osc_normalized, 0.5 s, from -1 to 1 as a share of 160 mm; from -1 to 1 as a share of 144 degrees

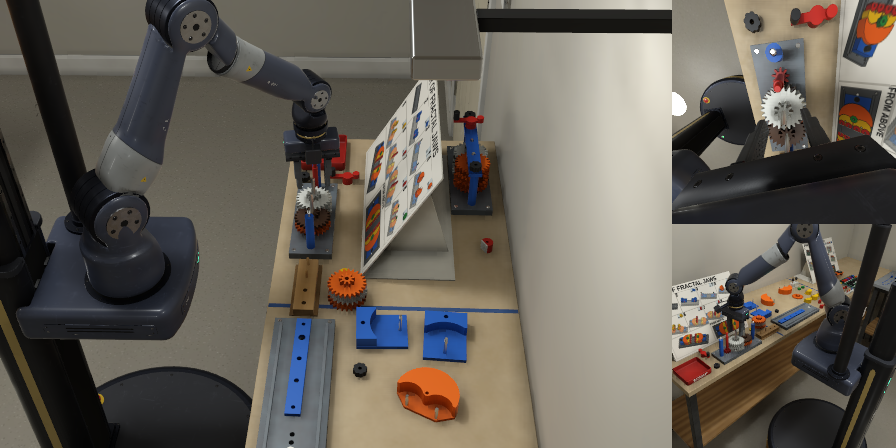R 403 266 907, 0 0 -100, 99 16 0, 48. Base. Camera 527 -1120 2022, -4 75 -67, 100 4 -2

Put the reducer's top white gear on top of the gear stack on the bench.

[-0.001, 0.006, -0.020, 0.000, 0.000, 0.000, 0.23, 0.000, 0.000, 0.000]
